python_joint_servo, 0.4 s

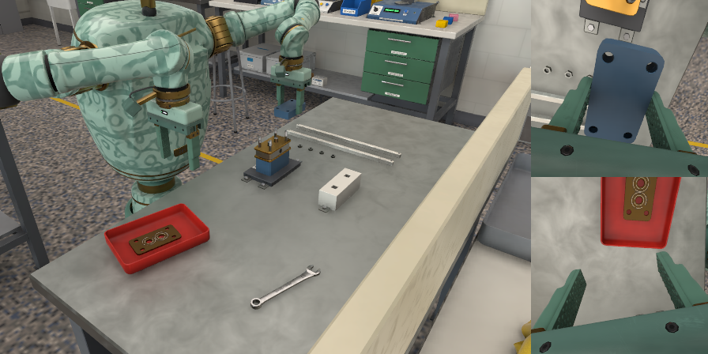R joints 122 53 -99 112 -112 115 -72, 451 -243 213, 0 0 -100, -100 -4 0, 74. L joints 125 60 -110 131 132 -101 12, 378 244 153, 0 0 -100, -100 -5 0, 54. Torso joints 290. Base. Camera 1074 -732 629, -54 67 -51, 78 63 0
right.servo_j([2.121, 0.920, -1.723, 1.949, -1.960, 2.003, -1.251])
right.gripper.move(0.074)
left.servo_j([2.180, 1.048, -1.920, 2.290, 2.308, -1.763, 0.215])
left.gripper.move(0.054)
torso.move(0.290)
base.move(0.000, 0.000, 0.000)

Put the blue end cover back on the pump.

right.servo_j([2.115, 0.923, -1.724, 1.951, -1.961, 1.999, -1.249])
left.servo_j([2.137, 0.702, -1.873, 2.144, 2.307, -1.650, 0.346])
left.gripper.move(0.044)
torso.move(0.291)
